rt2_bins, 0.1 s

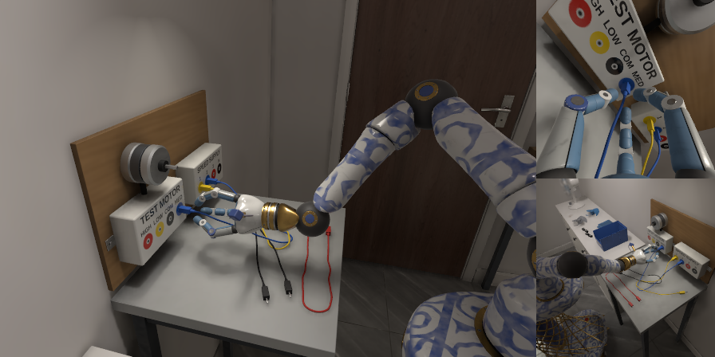R 690 84 115, 93 36 -9, 35 -80 49, 26, tips 0 -21 147, 18 11 147, -18 11 147. Camera 205 516 505, 52 -74 -43, -81 -58 2

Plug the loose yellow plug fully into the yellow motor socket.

0 119 120 133 126 134 123 208 128 128 128 128 128 128 128 128 128
